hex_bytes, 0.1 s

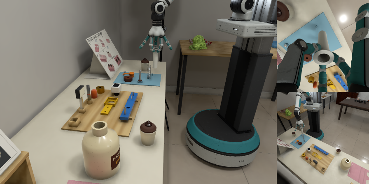R 116 321 1318, 0 100 0, -6 0 -100, 28, tips 0 -20 145, 100 -32 140, 14 18 146, -14 18 145, -100 -32 140. Base. Camera 519, 1 43 90, 100 -1 0

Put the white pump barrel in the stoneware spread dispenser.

85193D7678027FF778ECD800800800800800800800800800800800800800800800800800800
